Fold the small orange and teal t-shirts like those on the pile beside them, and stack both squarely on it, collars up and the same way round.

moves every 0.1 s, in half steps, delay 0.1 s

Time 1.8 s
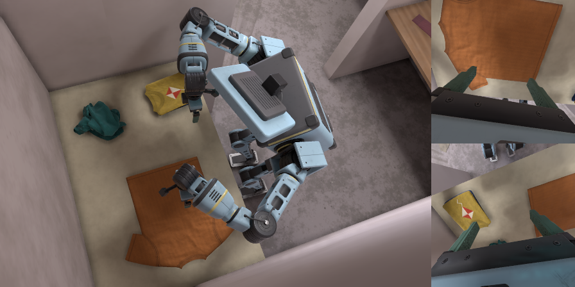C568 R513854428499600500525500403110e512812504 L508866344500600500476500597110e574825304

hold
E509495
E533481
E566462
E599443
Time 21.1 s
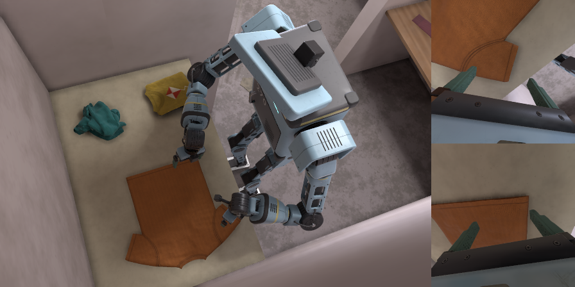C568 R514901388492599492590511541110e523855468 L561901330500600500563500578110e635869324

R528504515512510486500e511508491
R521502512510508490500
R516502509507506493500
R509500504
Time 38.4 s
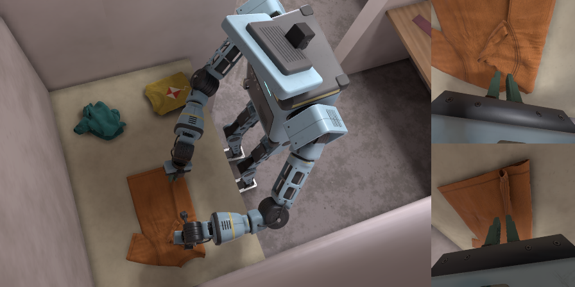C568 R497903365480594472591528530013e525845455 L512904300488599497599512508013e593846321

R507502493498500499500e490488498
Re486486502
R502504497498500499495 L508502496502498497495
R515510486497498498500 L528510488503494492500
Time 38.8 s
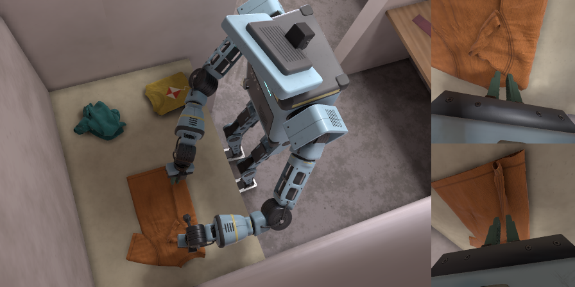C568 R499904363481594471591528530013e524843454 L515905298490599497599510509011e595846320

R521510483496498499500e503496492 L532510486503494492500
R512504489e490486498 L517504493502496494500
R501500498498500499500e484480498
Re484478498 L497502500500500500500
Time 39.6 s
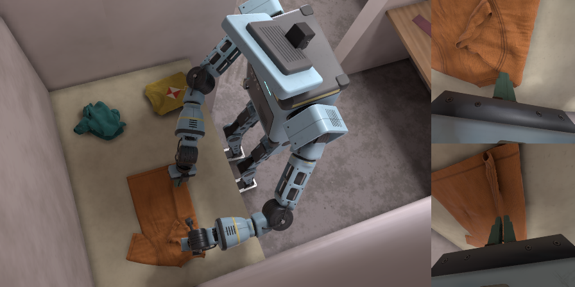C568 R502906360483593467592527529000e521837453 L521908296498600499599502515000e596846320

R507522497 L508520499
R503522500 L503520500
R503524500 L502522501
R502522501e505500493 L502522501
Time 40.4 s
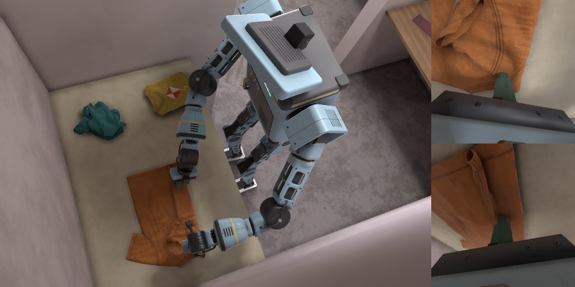C568 R504914360483592466592528529000e523838451 L523915296500600501599500516000e595848321

R511500505 L515500506
R513502506 L519500508
R514500505 L523500509
R509500504 L520500507
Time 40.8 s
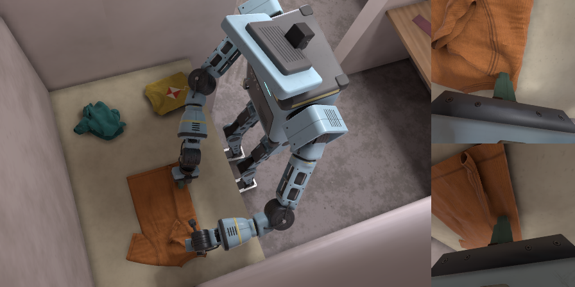C568 R506914361483592466592528529000e522839453 L527915297500600500599500516000e600848320

R506500502 L509500504
L502500501
hold
hold
hold
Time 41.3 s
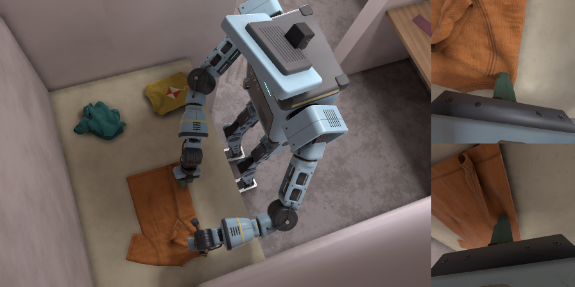C568 R507914361483592466592528529000e522839453 L528915298500600501599500516000e602849320

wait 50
R508502503 L510500502
R514502505500500497500 L523500506
R517502504 L527502507
R515500503 L523502506
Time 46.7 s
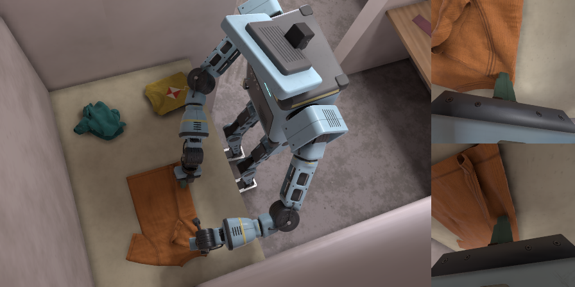C568 R509914362484593466592527529000e522840454 L531915298500600500599500516000e606849319

R511500505 L518502505
R507500505 L515500506498500499500
R505500503 L511500505
L505500503
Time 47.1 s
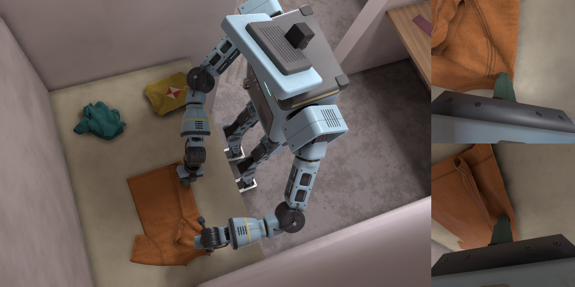C568 R511914363484593466592527529000e521840455 L535915300500600500599500516000e610849318

R503492502 L503494502
R500484503 L500486503
R498472503 L499472502
R498462503 L496460502
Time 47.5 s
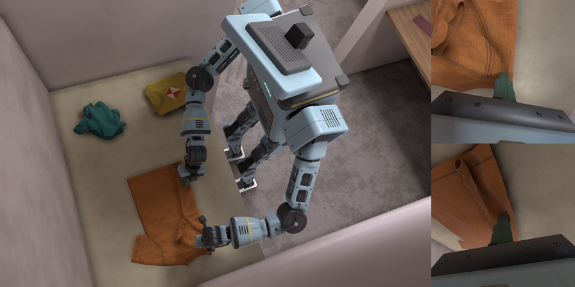C568 R512911363484593466592527529000e519839457 L536913300500600500599500516000e611848317

R496452502 L496454502
R494450501501500498500 L496454502
R496470502 L499470502
R499490502 L499490502
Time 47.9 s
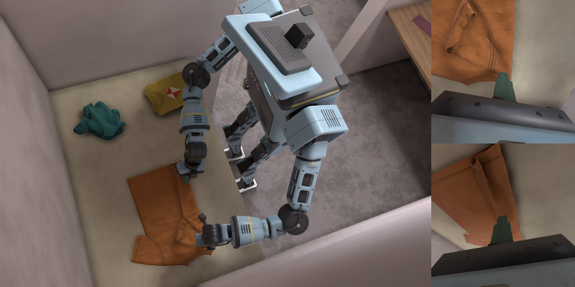C568 R511902364484593466592526529000e515836458 L535903301500600499599500516000e611845315

Re498492499
hold
hold
hold
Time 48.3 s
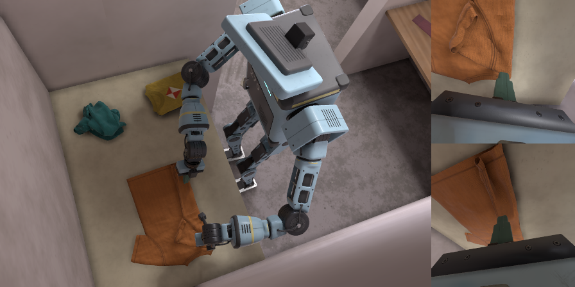C568 R511901364484593466592526529000e515835458 L535902301500600500599500516000e611845316

hold
R480500525507500497510 L469500520500506500510
R461502548513498495500 L439500538500514500500
R450504558515498493500 L425500548500516500500
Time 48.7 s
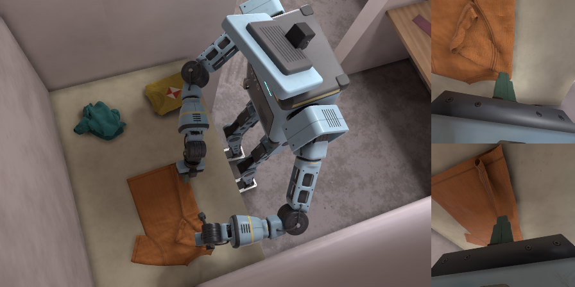C568 R508901367486594469592524530010e513834461 L531903304500600500599500513010e605846318

R453504557515498493506 L426500546500516500506
R455502557515500493500 L427500544500516500500
R455502557516500494505 L427500544500516500505
R454502558516498494500 L426500546500516500500
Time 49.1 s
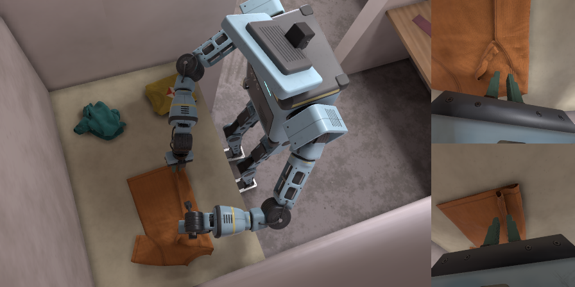C568 R498902380491598480593515533021e508833467 L515903314500600500600500501021e589847324

R453502557515498493506 L426500546502516501506
R454502555515500493500e483486517 L428500547500516503500
R455502557515500493505e484484516 L429500545499514502505
R455500557515498493500 L429500545500514500500
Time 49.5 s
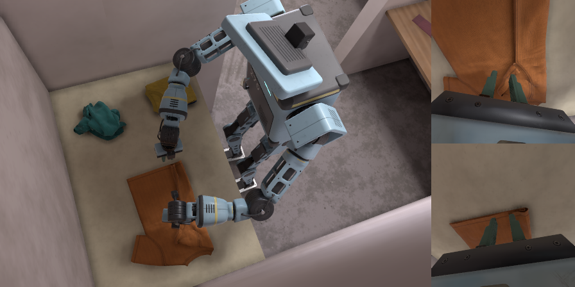C568 R488903392496600491593507535032e505830471 L499903324500600500599500488032e574845332

R456500555515498493500 L431498542500514500500
R474502533510500497500 L459500527500510500500
L487500508
hold
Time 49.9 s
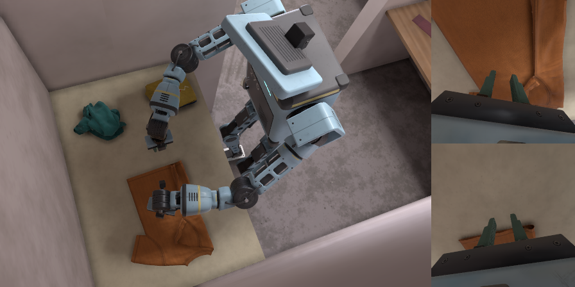C568 R481903402500600499593500536032e504829473 L487903331501600500598499480032e564842339

hold
hold
R499500502
B503502500
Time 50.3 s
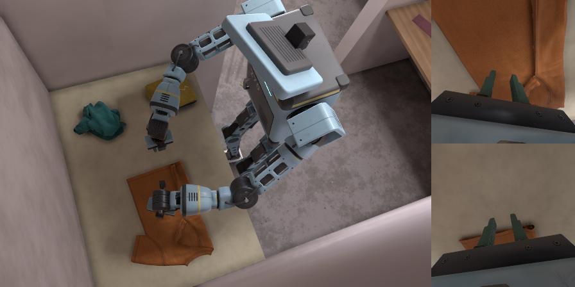C568 R481903401499600500593501536032e504829473 L487903331500600500598500480032e564842339

B513507502
B526514504
R495504494501500498500 B538521506
B546526507
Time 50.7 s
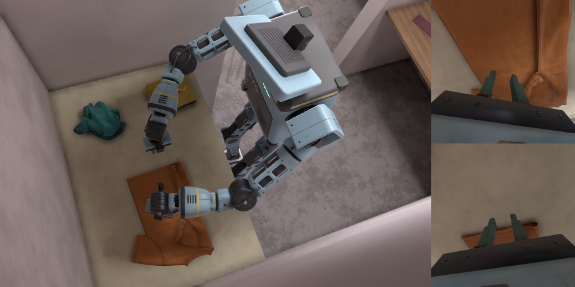C568 R476902395499600499593501537032e496829463 L483902324500600500598500481032e558842330

R498504496 B549527507
B549527507
B545524507
B536520506
